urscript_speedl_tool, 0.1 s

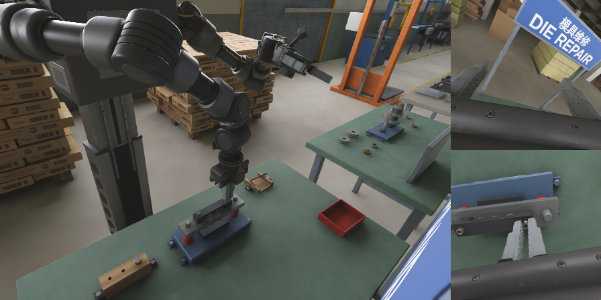R 39 532 553, 0 100 0, 72 0 70, 9. L 253 185 675, 43 7 -90, -84 -34 -43, 110. Base. Camera 670, 3 55 83, 100 -6 0

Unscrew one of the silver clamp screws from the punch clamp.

speedl(in_tool([0.000, 0.000, 0.000, 0.00, 0.00, 0.00]), a=5) # right
rq_move(200) # right
speedl(in_tool([0.000, 0.000, 0.000, 0.00, 0.00, 0.00]), a=5) # left
rq_move(0) # left
set_base([0.000, 0.000, 0.00])
